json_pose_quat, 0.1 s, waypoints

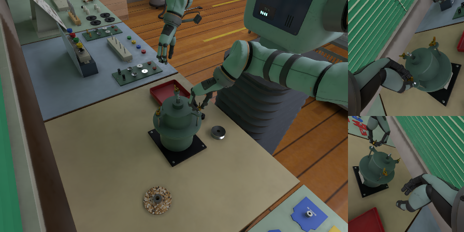R 401 -166 266, 0 0 -100, 91 42 0, 24, tips 13 21 104, 20 58 106, 5 58 105. L 425 66 222, 0 0 -100, -92 39 0, 5, tips 13 -30 104, 20 -47 105, 5 -48 105. Base. Camera 761 421 686, -38 -57 -73, -84 54 2
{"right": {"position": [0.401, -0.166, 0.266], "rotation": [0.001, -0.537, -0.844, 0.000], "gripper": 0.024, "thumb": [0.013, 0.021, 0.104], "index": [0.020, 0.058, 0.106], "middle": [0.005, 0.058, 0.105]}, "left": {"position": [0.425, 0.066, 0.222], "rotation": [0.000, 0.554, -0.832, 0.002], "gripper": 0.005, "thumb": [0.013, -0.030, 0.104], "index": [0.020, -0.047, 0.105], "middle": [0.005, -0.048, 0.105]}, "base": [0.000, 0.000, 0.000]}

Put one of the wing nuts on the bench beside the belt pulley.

{"right": {"position": [0.408, -0.137, 0.257], "rotation": [0.001, -0.532, -0.847, 0.000], "gripper": 0.025, "index": [0.020, 0.056, 0.105], "middle": [0.005, 0.059, 0.105]}, "left": {"position": [0.413, 0.075, 0.234], "gripper": 0.000, "thumb": [0.014, -0.044, 0.099], "index": [0.018, -0.040, 0.103], "middle": [0.005, -0.041, 0.102]}, "base": [0.000, 0.000, -0.001]}
